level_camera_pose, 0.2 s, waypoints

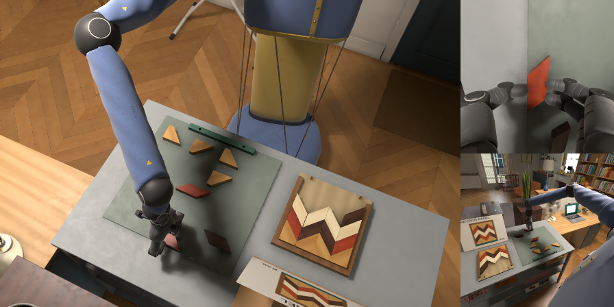R -185 1381 445, 0 100 -1, 43 1 90, 28, tips 0 -27 159, 15 24 160, -15 24 160. Camera 1411, 1 88 48, 100 -2 0
R454845361500600499543501590028t500500500i500500500m500500500

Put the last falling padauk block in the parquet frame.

R454840361500600499543501590014t500506497i500495498m500495498
